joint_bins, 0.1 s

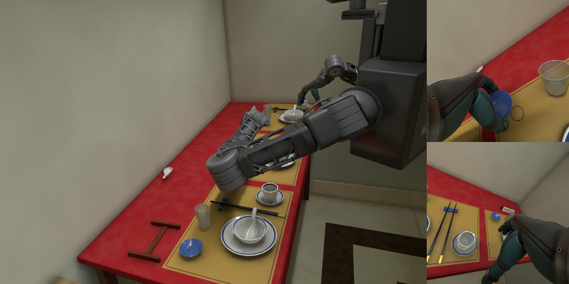R joints 35 52 -29 133 42 -97 50, 470 -223 937, 0 0 -100, 100 0 0, 96, tips 15 -12 123, 21 106 124, 4 106 125, -13 107 122. L joints 54 53 -69 119 31 -95 93, 509 233 816, 0 -1 -100, -84 -55 1, 58, tips 15 -11 124, 24 -85 126, 6 -83 125, -10 -43 56. Torso joints 254. Base. Camera -333 905 1435, 74 -51 -44, -60 -79 -11

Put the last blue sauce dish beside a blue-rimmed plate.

128 128 128 128 128 128 128 255 128 128 128 128 128 128 128 128 128 128 128 128 126 124 126 126 124 129 130 114 128 128 128 128 128 128 128 128 128 128 128 128 128 128 128 128
